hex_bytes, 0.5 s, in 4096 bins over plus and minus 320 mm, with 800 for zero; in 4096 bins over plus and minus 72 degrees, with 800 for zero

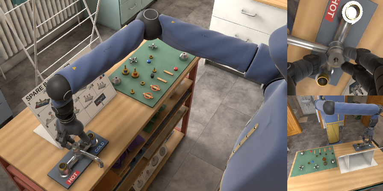R -296 1077 696, 0 100 0, -97 0 25, 26, tips 0 -26 176, 15 23 178, -15 22 177. Base. Camera 1192, -1 74 67, 100 1 0

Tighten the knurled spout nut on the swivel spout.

8007FD8028018007B0C5780075183780089E82F80088A829800800800
